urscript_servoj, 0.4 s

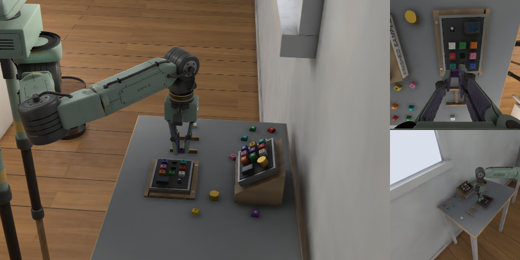R joints 82 98 -78 116 103 -96 -46, 622 -162 878, 1 1 -100, -99 14 -1, 15. Torso joints 592. Base. Camera 603 -1417 1694, 4 85 -52, 100 -3 2
servoj([1.4249, 1.7161, -1.3566, 2.0234, 1.8025, -1.6824, -0.7984])
rq_move(223)
set_torso([0.592])
set_base([0.000, 0.000, 0.0000])

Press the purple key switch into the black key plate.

servoj([1.5170, 1.6970, -1.3595, 2.0537, 1.7875, -1.6927, -0.8902])
rq_move(237)
